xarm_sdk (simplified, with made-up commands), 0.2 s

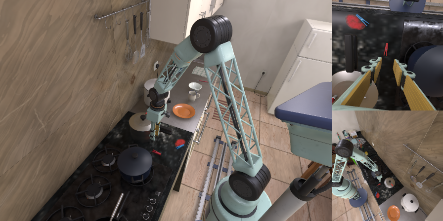R 598 -232 188, 2 2 -100, 6 100 2, 39. Base. Camera 260 617 1160, 24 -73 -64, -93 -37 8
arm.set_servo_cartesian([598.3, -232.3, 188.1, 179.1, 1.0, 176.5])
arm.set_gripper_position(186)
base.move(0.0, 0.0, 0.0)

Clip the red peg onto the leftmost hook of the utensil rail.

arm.set_servo_cartesian([602.2, -237.3, 137.1, 179.5, 3.7, 176.0])
arm.set_gripper_position(185)
base.move(0.1, -0.1, 0.0)
